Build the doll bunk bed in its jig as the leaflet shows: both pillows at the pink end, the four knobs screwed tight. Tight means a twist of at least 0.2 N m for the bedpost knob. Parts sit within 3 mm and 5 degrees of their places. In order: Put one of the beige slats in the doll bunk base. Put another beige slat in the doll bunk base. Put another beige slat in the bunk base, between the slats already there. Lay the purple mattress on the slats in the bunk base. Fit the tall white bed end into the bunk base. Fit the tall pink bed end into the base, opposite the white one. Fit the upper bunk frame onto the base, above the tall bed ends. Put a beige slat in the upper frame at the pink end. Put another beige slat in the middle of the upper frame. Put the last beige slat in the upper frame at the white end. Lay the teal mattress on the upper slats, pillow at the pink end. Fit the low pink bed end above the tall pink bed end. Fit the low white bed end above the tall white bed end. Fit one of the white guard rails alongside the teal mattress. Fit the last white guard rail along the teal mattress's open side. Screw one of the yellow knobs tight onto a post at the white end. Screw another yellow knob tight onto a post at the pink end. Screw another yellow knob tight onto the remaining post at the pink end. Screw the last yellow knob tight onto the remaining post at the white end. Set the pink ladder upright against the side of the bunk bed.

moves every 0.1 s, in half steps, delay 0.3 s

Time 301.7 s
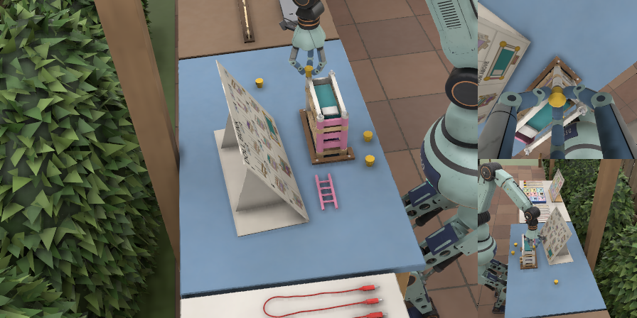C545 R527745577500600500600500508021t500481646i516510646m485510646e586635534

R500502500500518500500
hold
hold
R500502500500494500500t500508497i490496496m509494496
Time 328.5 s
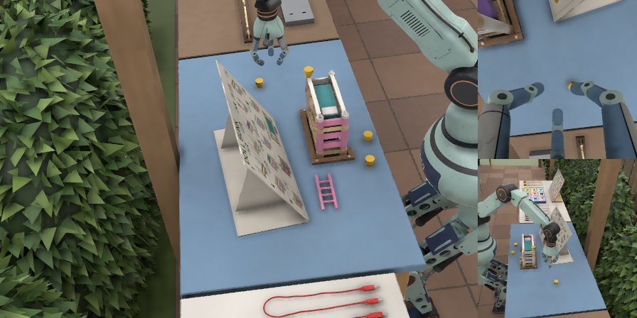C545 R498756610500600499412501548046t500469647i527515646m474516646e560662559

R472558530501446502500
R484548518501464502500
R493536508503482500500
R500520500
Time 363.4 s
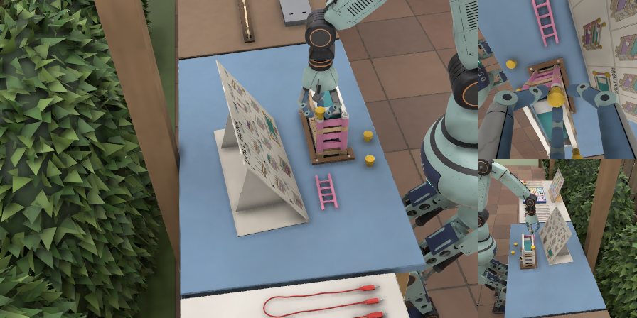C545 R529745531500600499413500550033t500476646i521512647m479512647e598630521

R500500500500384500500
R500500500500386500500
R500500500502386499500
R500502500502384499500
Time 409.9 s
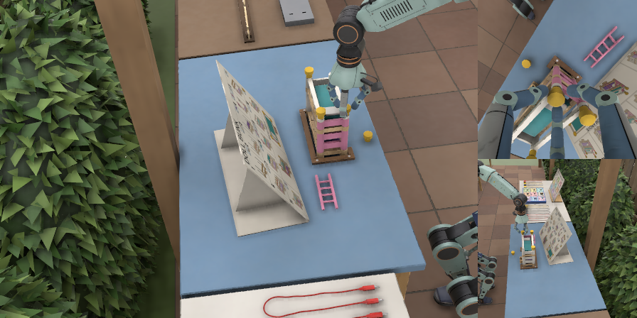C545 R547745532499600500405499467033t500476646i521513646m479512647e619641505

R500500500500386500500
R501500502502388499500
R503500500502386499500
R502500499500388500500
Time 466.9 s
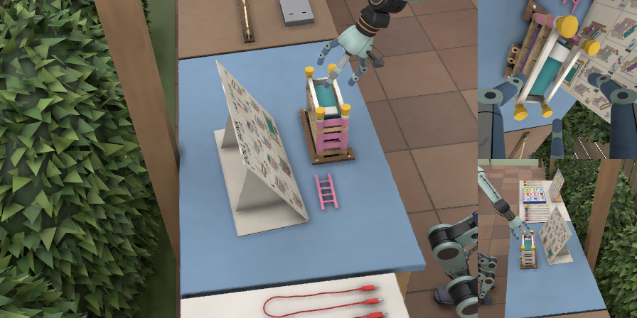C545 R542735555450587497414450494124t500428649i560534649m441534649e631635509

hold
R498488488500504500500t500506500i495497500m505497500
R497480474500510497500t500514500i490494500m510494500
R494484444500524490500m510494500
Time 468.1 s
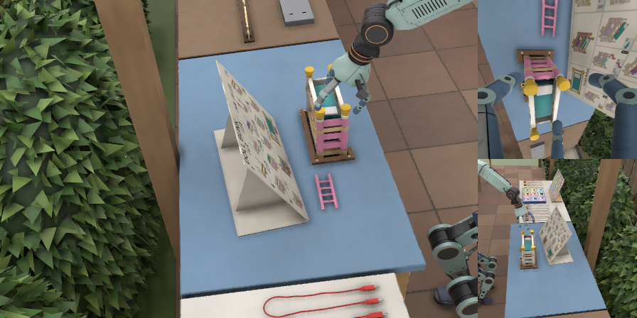C545 R538735523470594516416466543099t500438647i548528647m452528647e632634497

R487552416486552488500t500509500i490494492m510494491
R490572433484550490500t500509500i495497495m506497494
R491586451484550490500t500511496i496498494m503498495
R494598469483552491500t500512492i498499497m501500498
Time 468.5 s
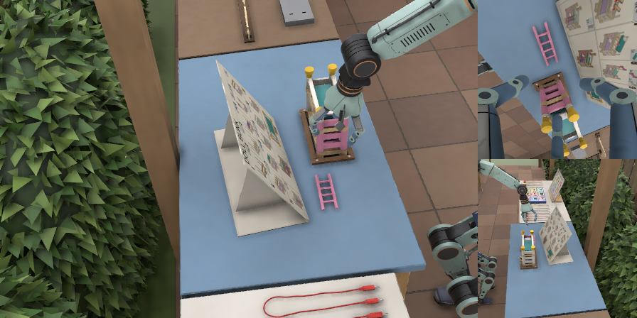C545 R535743503486598516437479575072t500448647i536520643m465520642e620640492

R496602488482552494500t500505498i495497497m504498498
R499598498483548495500t500507502i489494496m510494497
R498588501486542498500t500501498i501500500m499500500
R500566503490528500500t500504496i498499499m502499499
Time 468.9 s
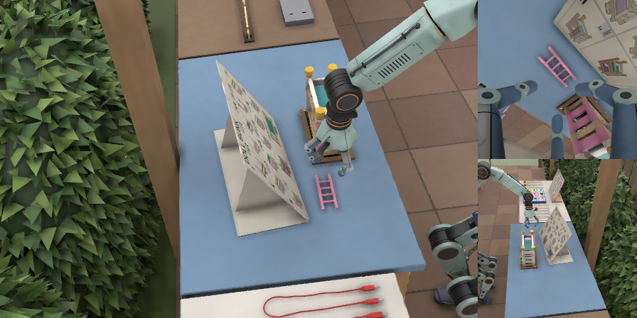C545 R534763495498600508470492595058t500461641i531518638m469518637e606650491

R501544502493514501500t500508494i495497498m506497498
R502522499t500500497i504502501m497502501
Rm495503502
Ri507504502
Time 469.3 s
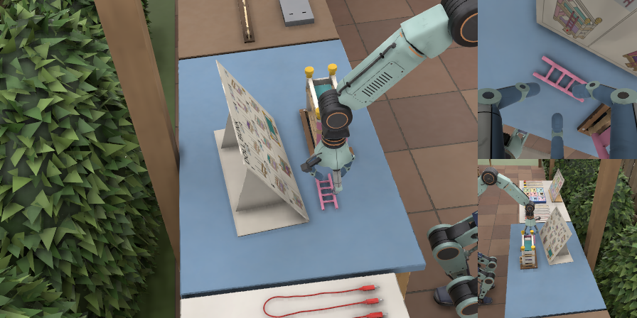C545 R534778495500600500492500600048t500466639i527515636m473515636e599657493

hold
R498502501t500500499
R492510499500502500500
R485522497500504500500
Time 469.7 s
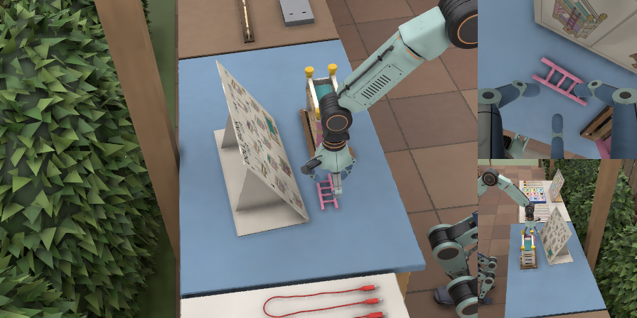C545 R534779495500600500492500600056t500464638i531518638m469518638e599657493

R485538497500504500500t500499501
R489546499
R494540499500502500500
R497528500
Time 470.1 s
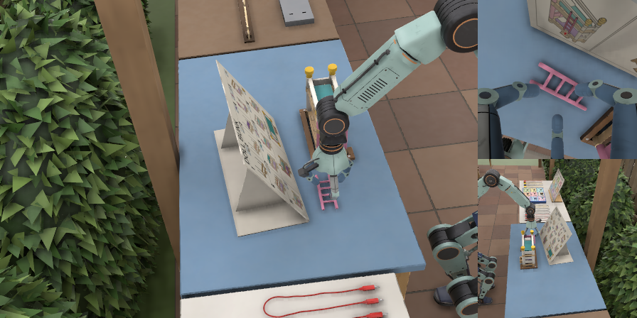C545 R532782495500600500494500600056t500464637i532518638m469518638e597659493

R500516500
hold
hold
Rt500502499i499500500m501499500
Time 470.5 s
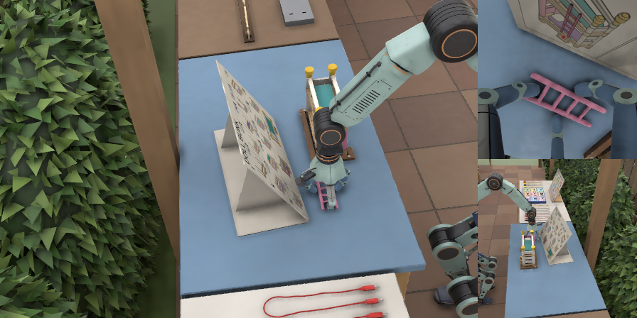C545 R531790495500600500495500600057t500464638i532518638m469518638e592665493

R500506500t500505498i494497498m506496498
Rt500509497i489494496m511494496
R500508500t500510497i487493495m513492495
Rt500506498i491495497m508495497
R500506500t500500499i497499499m503499499
Rt500499500i499500500m501501500
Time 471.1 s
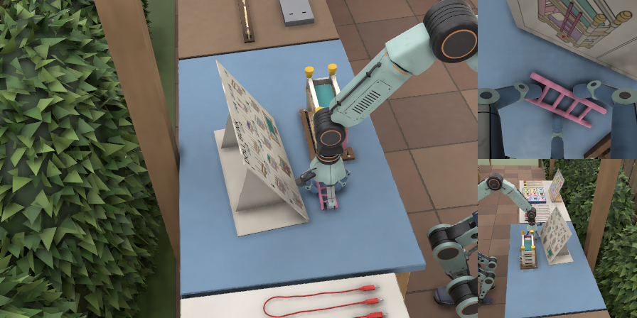C545 R531790495500600500495500600046t500469635i527515636m473515636e592665493

hold
hold
Ri499501500
hold
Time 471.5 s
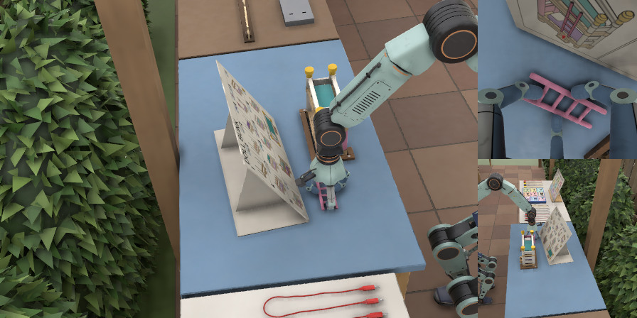C545 R531791495500600500495500600046t500468635i527515635m473515635e592666493

Ri498500500
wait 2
R501496502
R507484502499502498500
R523472507495504494500t500502499i496498497m504498497
R544464511489508486500t500502498
R570468514481514477500
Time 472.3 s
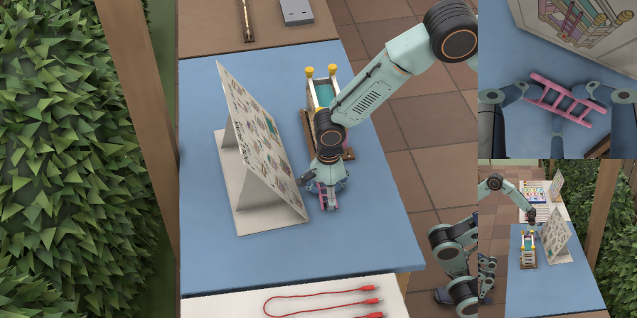C545 R531789495501600500496500600046t500469635i527515636m473515636e593664493

R592476513475520472500
R601482509468522472500m503500499
R601486501463524473500
R593490495460524476500
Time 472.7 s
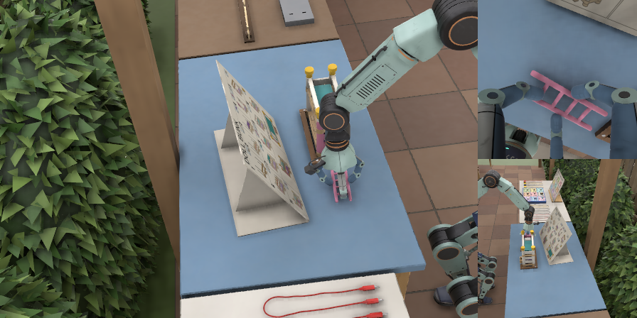C545 R546783497514598486507513599044t500471633i527514634m473514634e598658498

R588490491458526480500
R575486489458526485500
R564486490457528491500
R551486493458530495500
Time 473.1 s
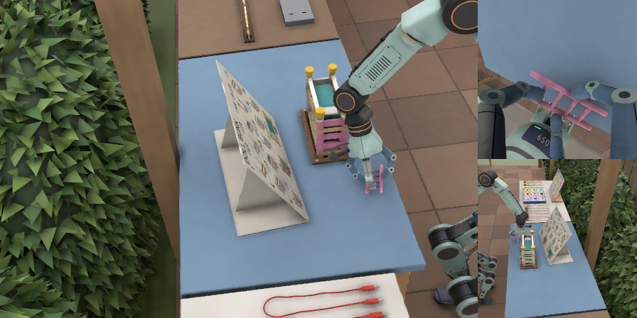C545 R567780495524587456528537588044t500471633i527514634m473514634e601655506

R540486496459530500500
R528484500461532506500
R517484509463534509500
R508486517466536512500
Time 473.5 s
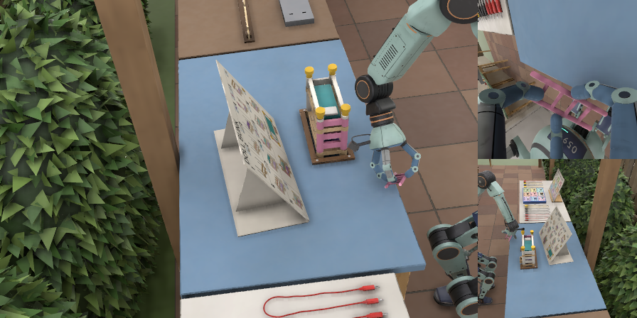C545 R578776492513568428546560565044t500471633i527514634m473514634e603656515

R502486524468536515500
R493486533472538520500
R490488542476538521500
R484490551479540522500
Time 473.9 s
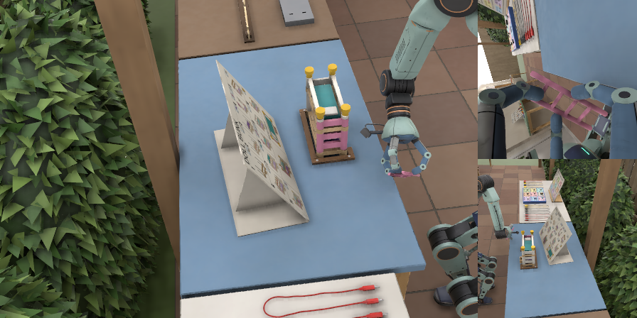C545 R579772495486548413553578534044t500471633i527514634m473514634e605659527

R482490558483540524500
R483490565486542524500
R480492572489544524500
R480494580493544526500
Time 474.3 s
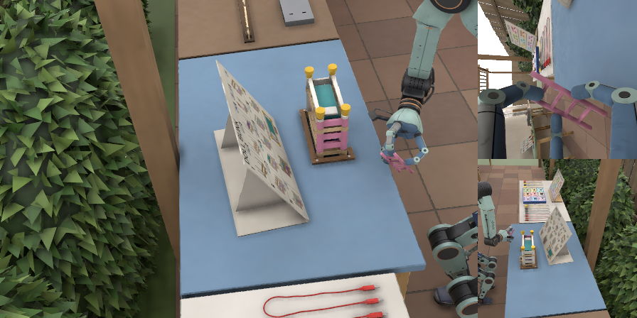C545 R575769506454529416544589507044t500471633i527514634m473514634e607665539

R479494586497544525500
R480494590500544526500
R481496592503544523500
R481496595506546521500t500500499i498501498m503501498
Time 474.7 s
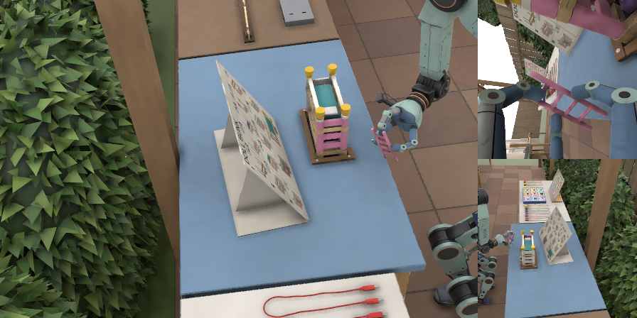C545 R570766524425514435526596490044t500471633i527514634m473514634e610672550

R480496597509548521500i497501498
R475496594511546520500
R467496593511546517500i496500498m504500498
R453496576511540514500
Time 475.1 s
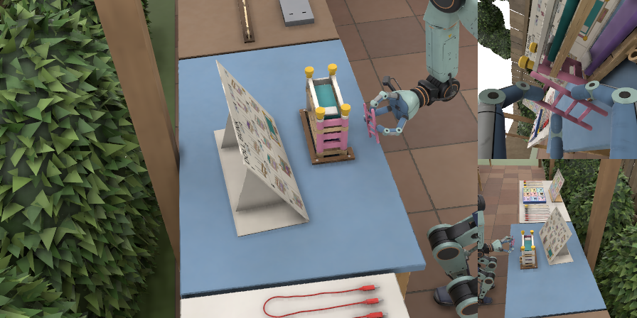C545 R566765545407502464506599490045t500471633i527515633m473515634e613678558

R446498551509528508500i495500498m505499498
R452500526505516503500
R465500507501508502500i494499498m506499497
R482500499
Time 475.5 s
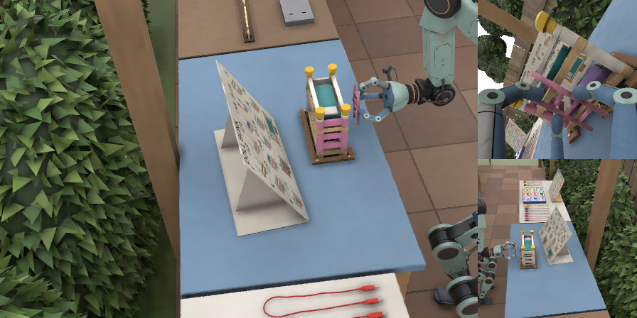C545 R557764563401494490495600498045t500471632i527515633m473515633e610682557

Rm507499497
Ri493499498
hold
R499500498501500502500i492499498m508499498
